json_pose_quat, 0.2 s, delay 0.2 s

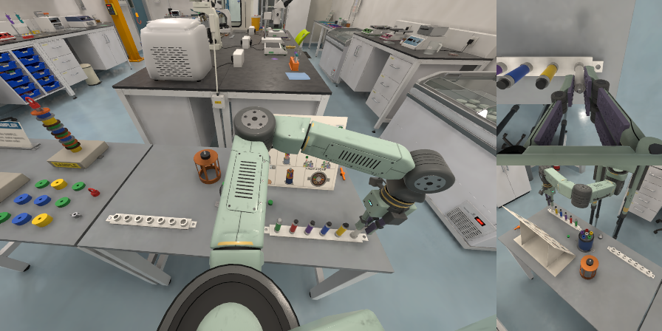R 372 -425 86, 0 0 -100, -32 -95 0, 13. Base. Camera 235 -20 580, 68 -17 -71, -24 -97 0
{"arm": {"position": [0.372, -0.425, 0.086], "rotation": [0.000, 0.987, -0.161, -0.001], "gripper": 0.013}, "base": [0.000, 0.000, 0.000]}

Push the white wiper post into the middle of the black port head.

{"arm": {"position": [0.372, -0.425, 0.096], "gripper": 0.000}}
